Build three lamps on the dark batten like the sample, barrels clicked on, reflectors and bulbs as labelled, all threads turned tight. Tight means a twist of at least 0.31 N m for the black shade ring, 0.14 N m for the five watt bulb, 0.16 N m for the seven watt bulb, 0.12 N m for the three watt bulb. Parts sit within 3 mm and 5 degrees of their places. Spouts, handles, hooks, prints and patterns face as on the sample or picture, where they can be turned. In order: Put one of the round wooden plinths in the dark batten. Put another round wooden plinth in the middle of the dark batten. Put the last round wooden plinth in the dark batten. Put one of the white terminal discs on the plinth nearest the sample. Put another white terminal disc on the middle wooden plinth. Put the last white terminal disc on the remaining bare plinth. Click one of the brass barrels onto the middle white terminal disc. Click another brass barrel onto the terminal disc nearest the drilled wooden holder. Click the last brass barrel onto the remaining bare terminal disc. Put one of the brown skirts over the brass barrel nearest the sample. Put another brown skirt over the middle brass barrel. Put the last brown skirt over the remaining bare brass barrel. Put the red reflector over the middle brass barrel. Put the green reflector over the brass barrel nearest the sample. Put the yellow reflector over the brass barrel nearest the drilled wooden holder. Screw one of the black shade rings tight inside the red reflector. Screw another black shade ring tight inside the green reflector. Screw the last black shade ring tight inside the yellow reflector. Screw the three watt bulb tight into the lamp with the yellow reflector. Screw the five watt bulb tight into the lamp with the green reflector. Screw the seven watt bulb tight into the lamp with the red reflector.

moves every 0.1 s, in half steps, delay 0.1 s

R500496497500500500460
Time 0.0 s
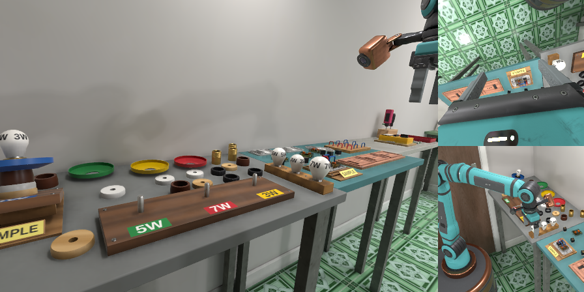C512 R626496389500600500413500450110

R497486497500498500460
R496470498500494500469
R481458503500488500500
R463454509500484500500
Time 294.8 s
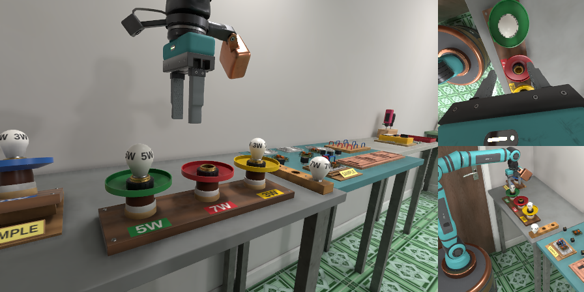C512 R491511353500600499437501578065

R623514553503424500500
R625514554501424499500
R623516553501424499500
R623516553501424499500
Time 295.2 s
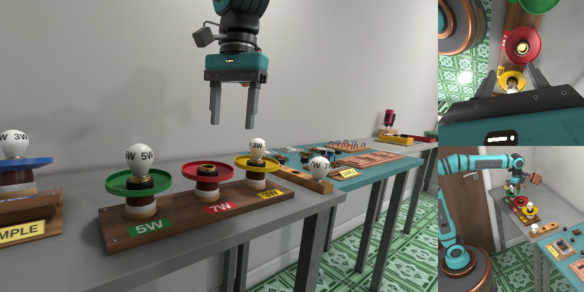C512 R512514362500600499409500541065

R623516553501424499500
R625514554501424499500
R625514554501424499500
R623516553501424499500
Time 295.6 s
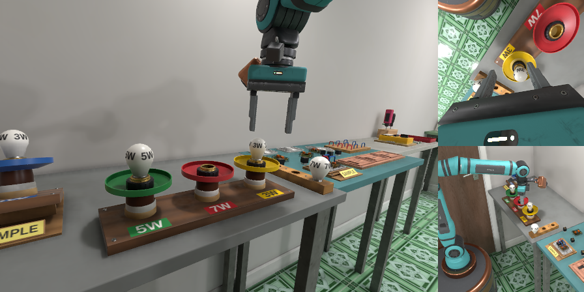C512 R534517371500600499400500495065

R622516551501424499500
R622514551500424500500
R618516550500426500500
R610522546500430500500
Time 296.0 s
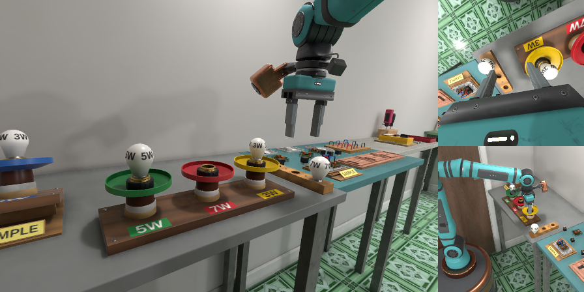C512 R555520381500600499413499451065

R585530537501440499500
R553538522501456499500
R525536510501472499500
R508522500
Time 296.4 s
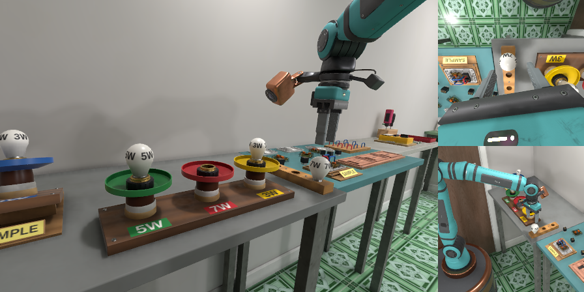C512 R569526387500600500434499425065

hold
hold
hold
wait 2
R497498497
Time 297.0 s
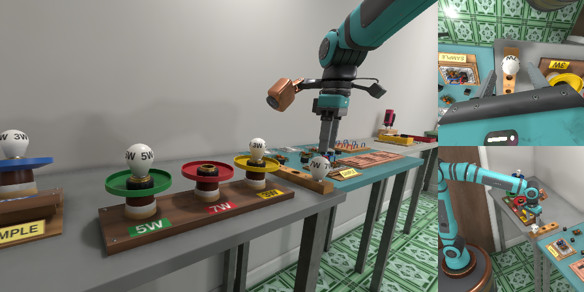C512 R570528387500600500437500422065

hold
R497498497
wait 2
R496508504500498500500
R491524511500496500500
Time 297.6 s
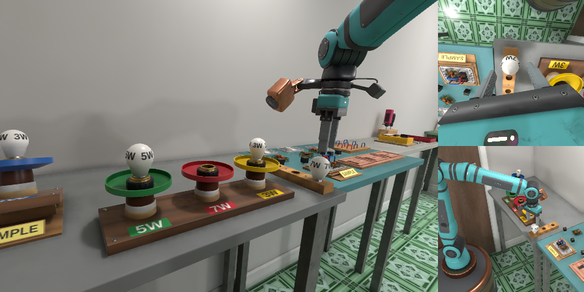C512 R569528387500600500437500422065

R489546512
R492560510500496500500
R497560503
R500552500
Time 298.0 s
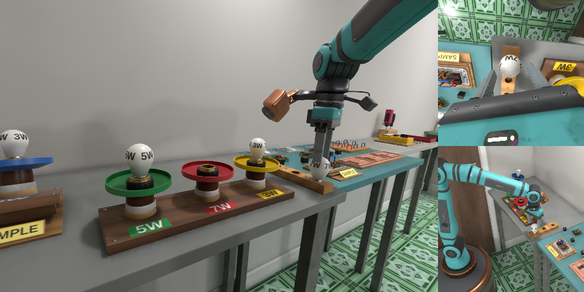C512 R568537390500600500439500421065

R500540497
R500528497
R500514497
R500504497500500500480
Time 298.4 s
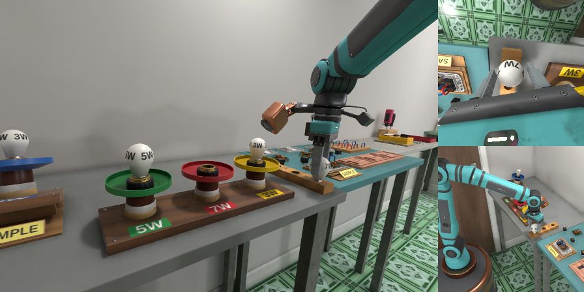C512 R568544389500600500439500421065

hold
hold
R499498499
hold
hold
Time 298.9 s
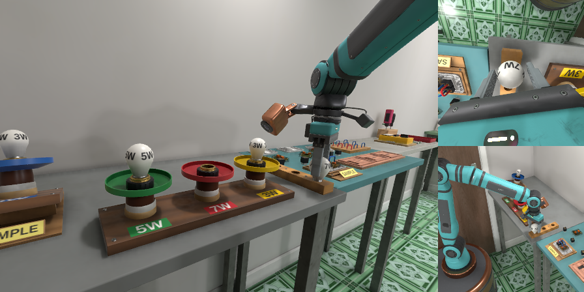C512 R568544389500600499439500421050

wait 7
R500494497
R500490497
R499474499
R499456499500498500500
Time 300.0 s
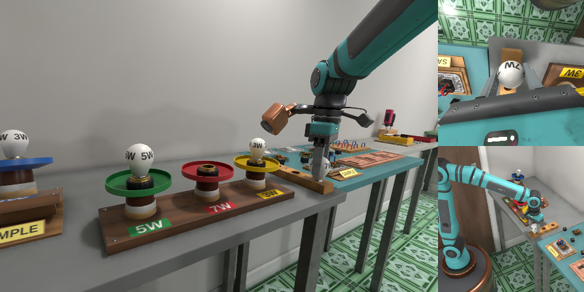C512 R568543389500600499439500421050

R496426498500486500500
R492400494500470500500
R475384487500452500500
R456382481500444500500
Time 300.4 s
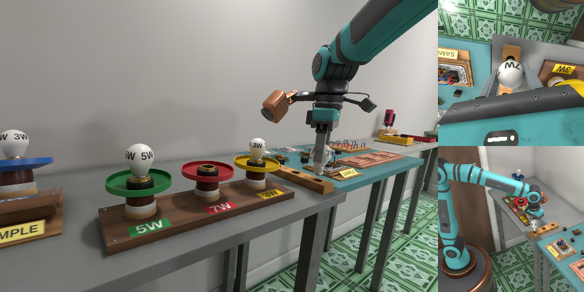C512 R567530389500600500448500414050

R431396471500440500500
R413412463500440500500
R397432455500440500500
R388448453499440501500
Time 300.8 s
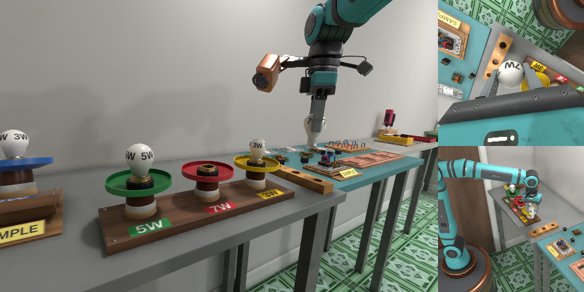C512 R557514385501600500478500403050

R381460452499438501500
R379466450499438501500
R379468450499440501500
R381468449499440501500
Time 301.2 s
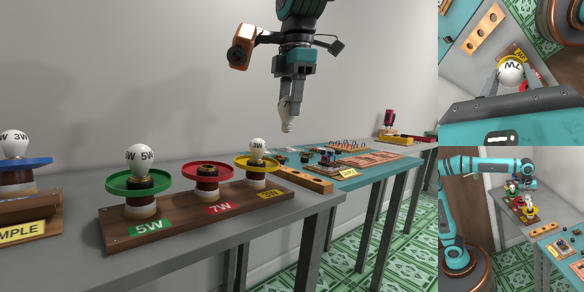C512 R535506376501600500520500402050

R381466449499440501500
R379468450500438503500
R382474450500440503500
R385488453499440501500
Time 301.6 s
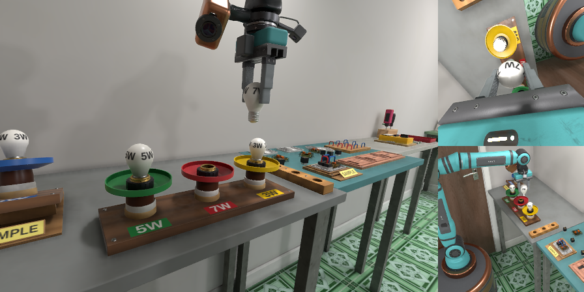C512 R514500368501600500554500416050

R403518458499444501500
R425554468499446501500
R457590482499448501500
R481604491499448501500
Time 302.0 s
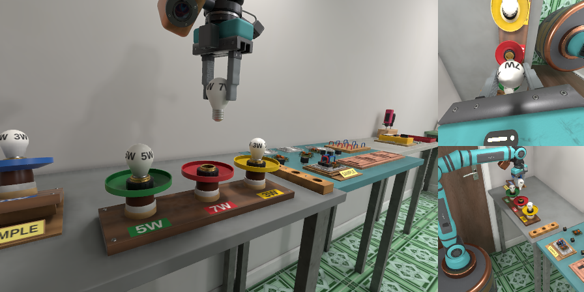C512 R498504361501600500579499439050

R494596497500458500500
R500570497501470501500
R501538499501484501500
hold
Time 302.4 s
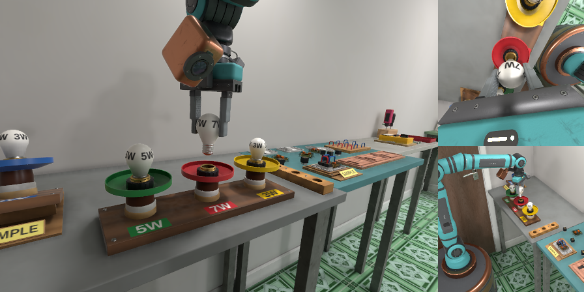C512 R496520361500600500592500460050

R501502499
hold
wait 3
R503496500
hold
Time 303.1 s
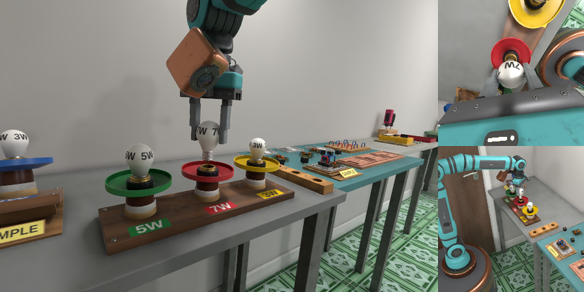C512 R496521361500600500592500462050

hold
hold
R501506499
R501516499
R501524499
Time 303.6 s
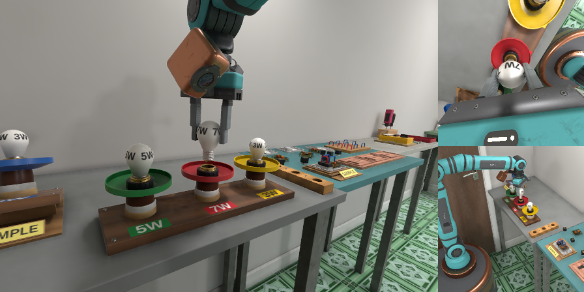C512 R496522361500600500592500462050

R501524499
R501522499
R500520500501508499500
R500512500501546499500
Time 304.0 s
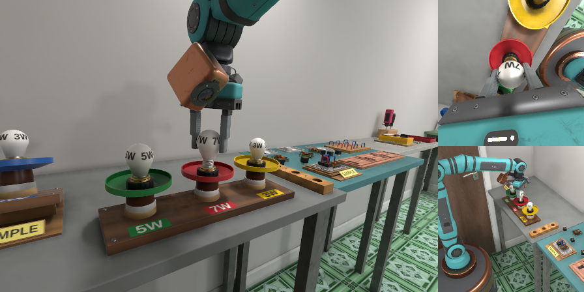C512 R496527361500600500592500461050

R501506499500592500500
R501502499500624500500
R501502499500636500500
R501502499500638500500
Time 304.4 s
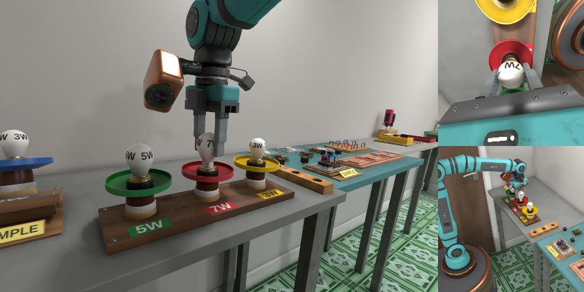C512 R496527361501600500551499414050

R501502499501638501500
R501502499501638501500
R501502499503638500500
R501502499501638499500
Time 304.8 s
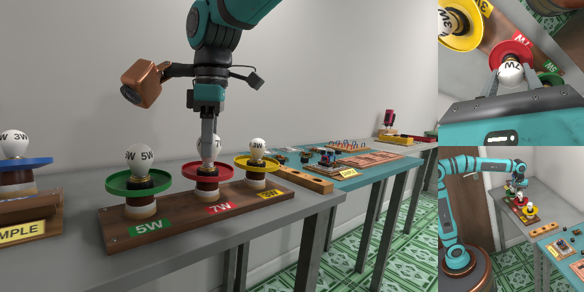C512 R496528361500600499480499402050

R501502499501638499500
R501502499501638499500
R501502499501634499500
R501502499501606499500
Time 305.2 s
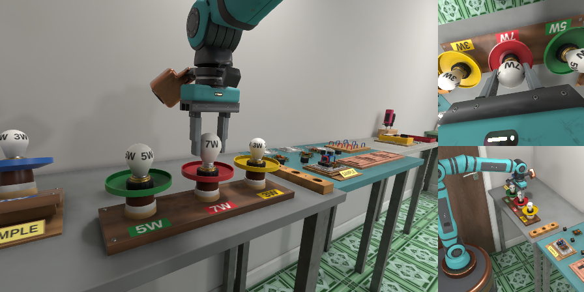C512 R496528361500600499409500458050

R501502499501576499500
R501502499501554499500
R501502499501548499500
R501502499501546499500
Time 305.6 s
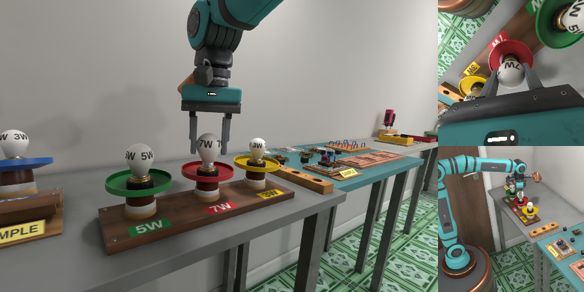C512 R496528361500600500400500498050

R503502500501544499500
R503502500500544497500
R501502499500546497500
R501502499500546497500
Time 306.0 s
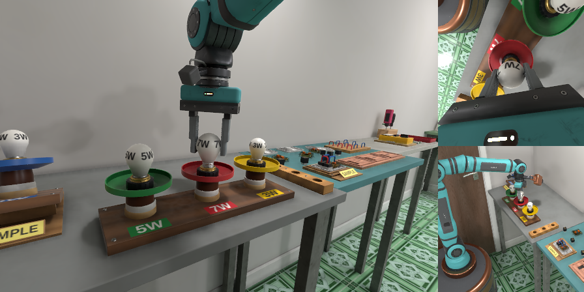C512 R496528361500600500403500525050

R501502499500546497500
R501502499500544497500
R501502499499544499500
R501502499499546499500
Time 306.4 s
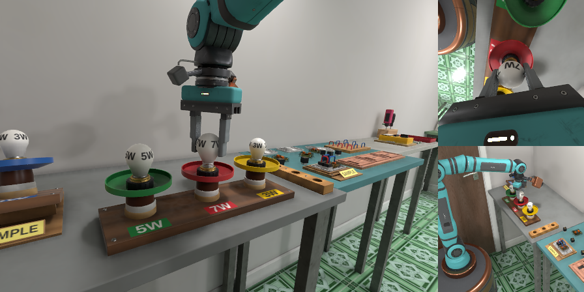C512 R496528361500600500413500550050

R501502499499546499500
R501502499499546499500
R501502499499544499500
R501502499499544499500
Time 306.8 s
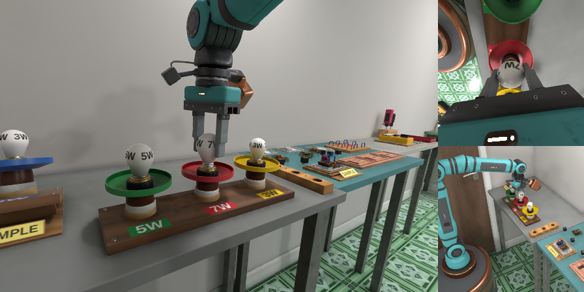C512 R496528361500600500431500572050

R501502499499546499500
R501502499499568499500
R501502499499598499500
R501502499499624499500
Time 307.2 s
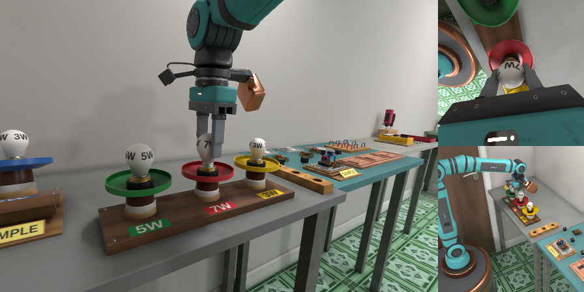C512 R496528361500600500463500593050

R501502499499636499500
R501502499499638499500
R501502499500638500500
R501502499500612500500
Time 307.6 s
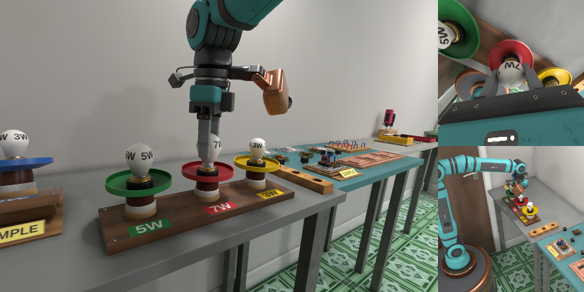C512 R496528361500600500544500590050

R501502499500578500510
R501502499500542500500
hold
hold
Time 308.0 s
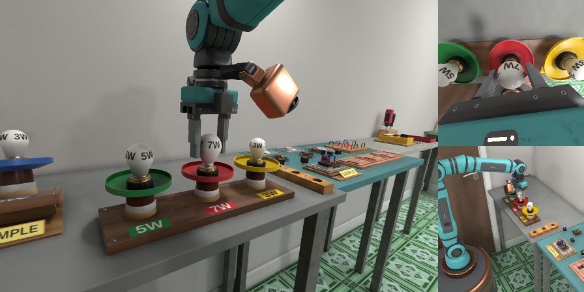C512 R496529361500600500573499568060

hold
hold
R501496499500454500500
R501496499499408499500
R501496499499374499500
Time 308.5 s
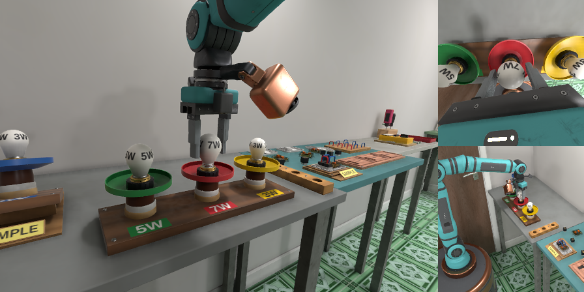C512 R496528361500600500563500577060

R501498499500368500500
R501498499499366501500
R501498499500366500500
R501498499500366500500
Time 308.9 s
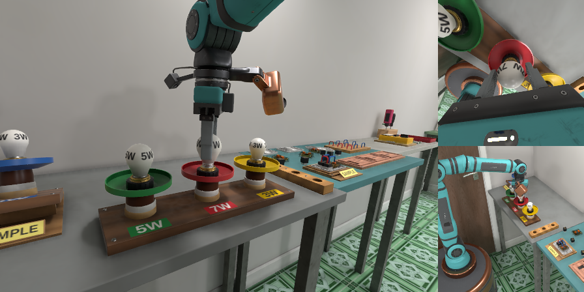C512 R497528361500600499488501599060

R500498497500368500500
R500496497500366500500
R500496500500366500500
R500496500500366503500
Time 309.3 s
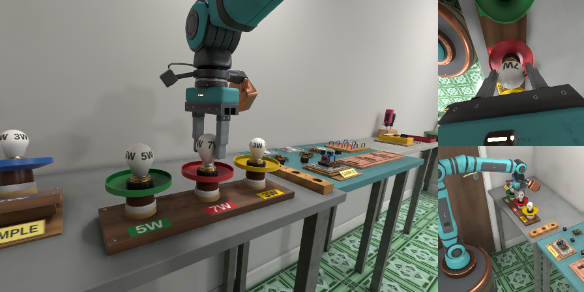C512 R496528361501600500419501559060

R501498499500368503500
R501498499499368501500
R501498499500368500500
R501496499500366500500
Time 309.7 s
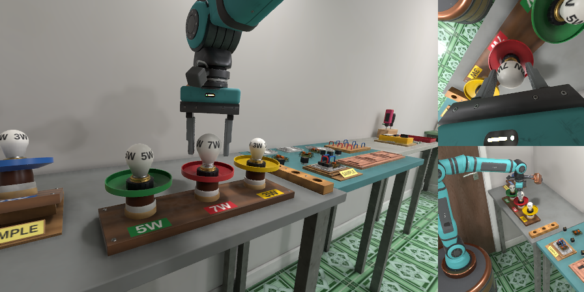C512 R496528361501600500402501482060

R500496497499366501500
R500496497499366501500
R501498499499368501500
R501498499499368501500
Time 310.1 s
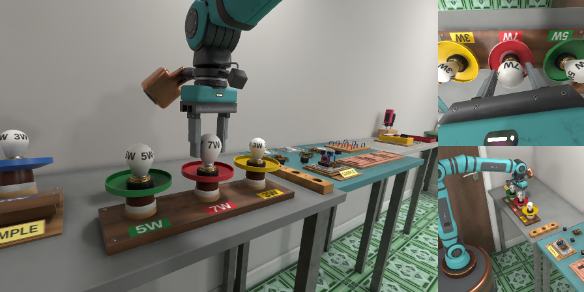C512 R496528361501600500446501416060

R501498499499368501500
R501498499499366501500
R501498499500366500500
R501496499500366500500
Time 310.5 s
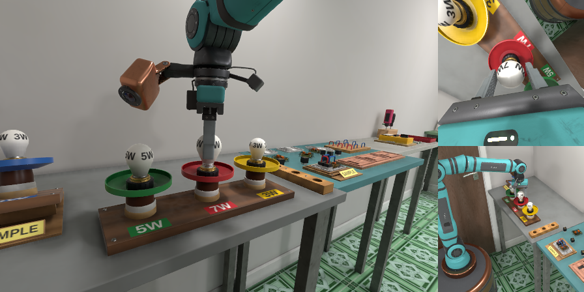C512 R496528361500600500524500403060

R501496499499366499500
R501498499499366499500
R501498499499368499500
R501498499500368500500
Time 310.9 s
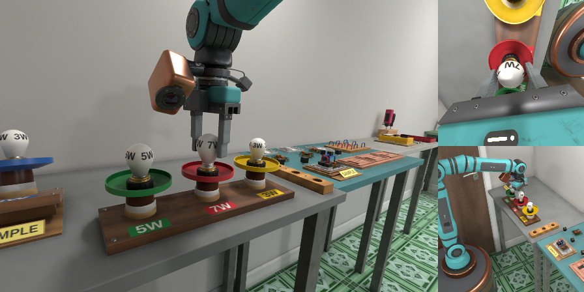C512 R496528361500600500587500451060

R501496499499368499500
R501498499499382499500
R501498499499414499500
R501498499500450500485
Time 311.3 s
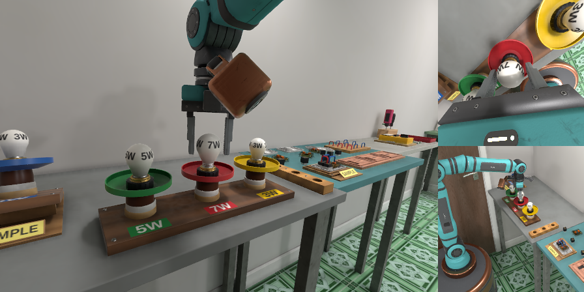C512 R496528361501600500597499526060

R501496499500478500500
R501496499
hold
hold
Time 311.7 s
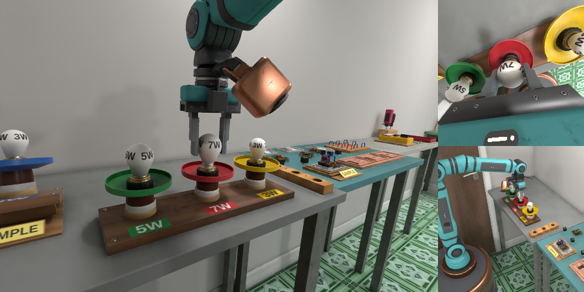C512 R496528361501600500592500540050

hold
R501496499500546500500
R501496499500590500500
R501498499500626500500
R501498499500632500500
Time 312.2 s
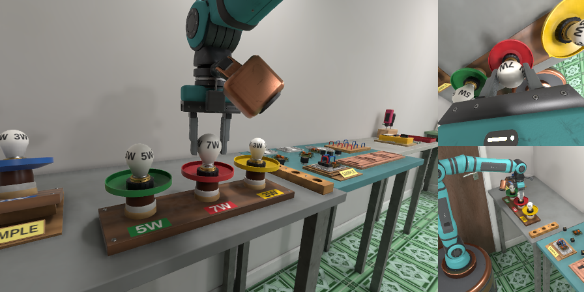C512 R496528361501600500598499518050

R501498499500634500500
R501498499501634499500
R501498499501632499500
R501496499501632499500
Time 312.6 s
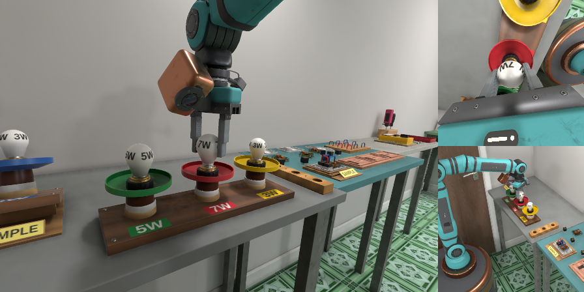C512 R496528361501600500575499433050

R501496499501632501500
R501496499501634501500
R501496499503634500500
R501496499501634499500
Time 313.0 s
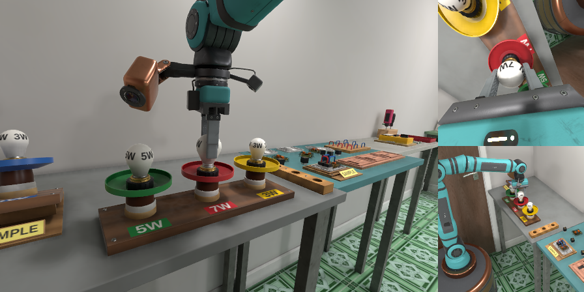C512 R496528361501600499503499400050

R501496499503634500500
R501496499503634500500
R501496499503632500500
R501496499501632499500
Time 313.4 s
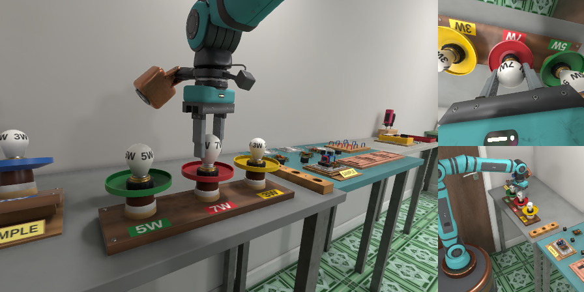C512 R496528361500600499429499430050

R501496499501632499500
R501496499501634499500
R501496499501634499500
R501496499500634497500
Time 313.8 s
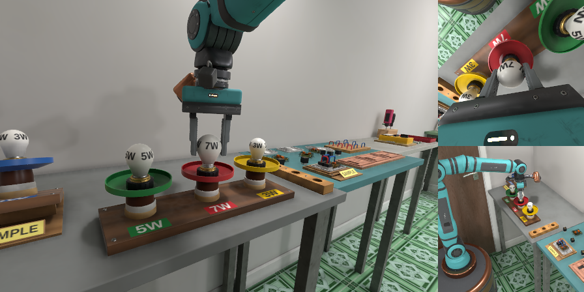C512 R496528361499600500400499503050

R501496499500632497500
R501496499500632497500
R501496499500634497500
R501496499500634497500
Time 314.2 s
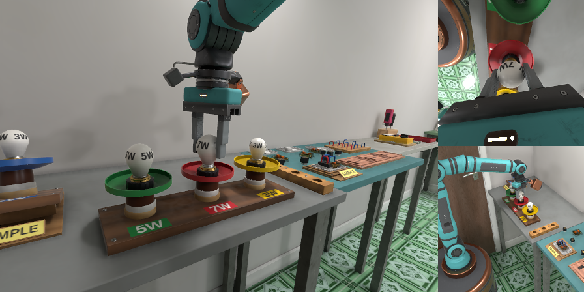C512 R496528361499600500434499575050

R501496499499634499500
R501496499499632499500
R501496499499634499500
R501496499500634500500
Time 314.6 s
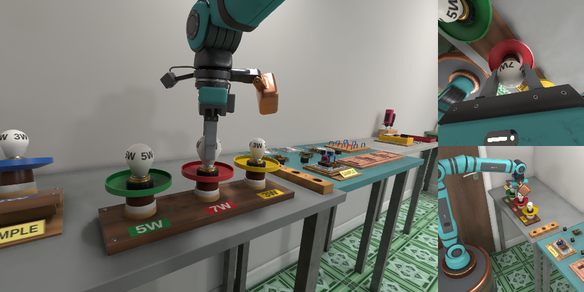C512 R496529361500600500509500600050

R501496499500618500500
R501496499500586500500
R501496499500550500510
R501496499500522500500
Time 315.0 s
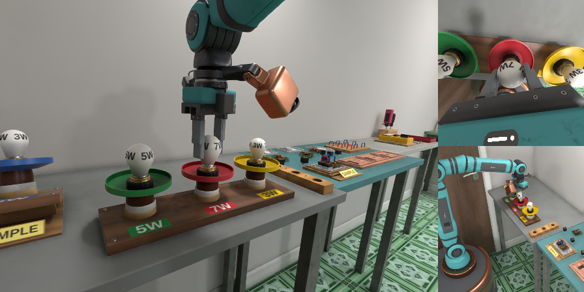C512 R496529361501600500568499573053

hold
hold
hold
hold
R501498499500456500500
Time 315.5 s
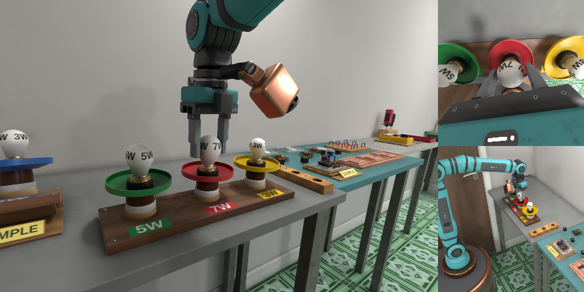C512 R496528361501600500572499569060

R501498499500410500500
R501498499499374501500
R501498499500366500500
R501498499500366500500
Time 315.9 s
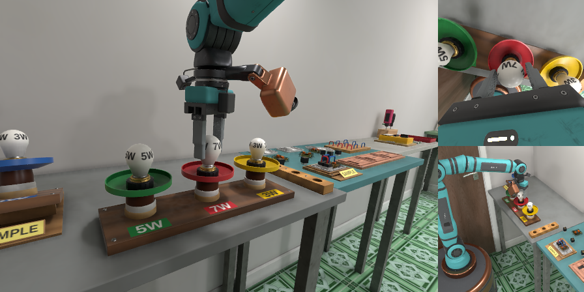C512 R496528361500600500528500596060

R500498497500366500500
R500498497500368500500
R500498500500368500500
R501498499500368500500
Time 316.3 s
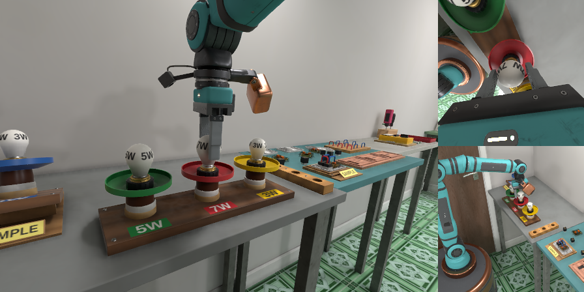C512 R496529361501600500450501586060

R501498499500366500500
R500498497500366503500
R501498499500366503500
R501498499499368501500
